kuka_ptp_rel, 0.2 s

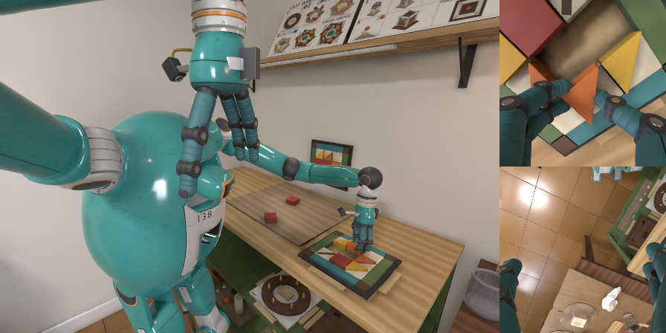R joints 121 84 -71 112 127 -109 -28, 327 -250 451, 0 0 -100, 0 100 0, 126, tips 0 -75 146, 12 74 147, -12 74 147. L joints 55 40 -30 73 -123 100 135, 538 275 54, -2 -3 -100, -31 95 -2, 22, tips 0 20 145, 12 -20 146, -12 -20 146. Torso joints 482. Base. Camera 472 -506 534, -38 88 -28, 92 39 0

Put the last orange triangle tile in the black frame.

L: PTP_REL {A1 -0.18, A2 -0.27, A3 -0.30, A4 -0.95, A5 -0.28, A6 -0.89, A7 -0.56}
L: GRIP(7.6)
